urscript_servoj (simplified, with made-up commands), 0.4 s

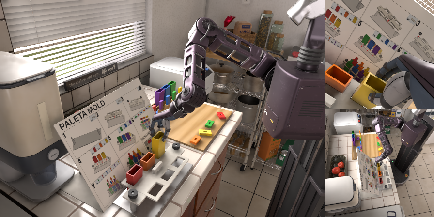R joints 118 8 -126 111 69 -69 140, 495 22 135, 8 16 -98, 87 -48 -1, 21, tips 12 22 104, 20 55 105, 5 56 106, -9 36 47, -18 35 43. Torso joints 729. Base. Camera 473 739 643, 2 -88 -48, -100 -4 3
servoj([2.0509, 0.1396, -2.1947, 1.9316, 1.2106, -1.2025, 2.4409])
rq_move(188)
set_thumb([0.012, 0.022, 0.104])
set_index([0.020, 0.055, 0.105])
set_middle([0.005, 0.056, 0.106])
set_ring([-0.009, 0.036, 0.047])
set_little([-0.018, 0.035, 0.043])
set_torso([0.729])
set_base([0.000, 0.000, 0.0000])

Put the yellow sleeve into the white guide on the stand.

servoj([2.0323, 0.1363, -2.2034, 1.9315, 1.1887, -1.2015, 2.4571])
rq_move(234)
set_thumb([0.015, 0.042, 0.098])
set_index([0.019, 0.044, 0.102])
set_middle([0.005, 0.045, 0.102])
set_base([0.000, 0.000, 0.0001])
